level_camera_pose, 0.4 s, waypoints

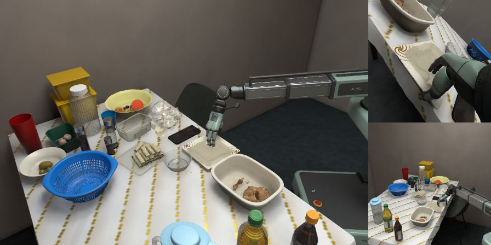R 118 844 1095, 0 100 1, -48 1 -87, 67, tips 16 6 124, 21 88 125, 4 89 125, -10 40 66. Camera 1614, -3 56 83, 100 5 0
R529711524500600501452501413067t500500500i500500500m500500500r500500500

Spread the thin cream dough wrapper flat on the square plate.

R530706525501600502452502412080t499494500i503505501m504507500
